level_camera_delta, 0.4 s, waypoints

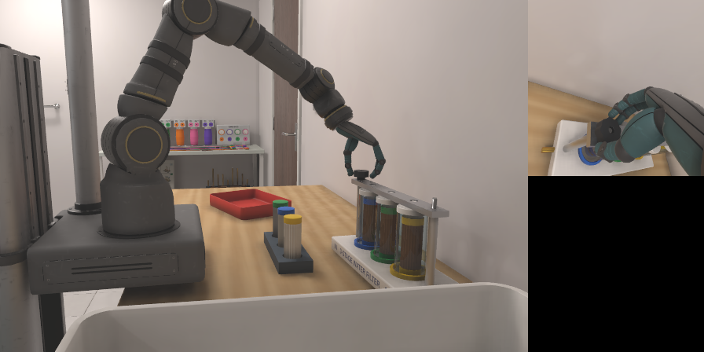R 217 144 941, -1 100 2, 91 1 -41, 37, tips 13 14 105, 20 64 105, 5 64 105. Base. Camera 328, 0 16 99, 100 0 0

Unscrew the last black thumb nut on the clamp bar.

R500499500498616500501t500500500i500500500m500500500 B500500500
